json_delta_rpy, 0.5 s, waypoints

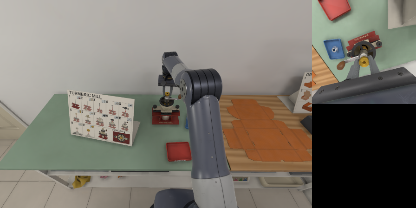R 647 160 238, 0 0 -100, -3 100 0, 28. Base. Camera 22 163 781, 70 7 -71, 11 -99 0

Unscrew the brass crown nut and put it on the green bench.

{"arm": {"position": {"x": -5.5, "y": -16.7, "z": 14.9}, "rotation": {"roll": -0.1, "pitch": 0.0, "yaw": -3.1}, "grip": 0.13}, "base": {"forward": 0.0, "left": 0.1, "turn_left": 0.0}}
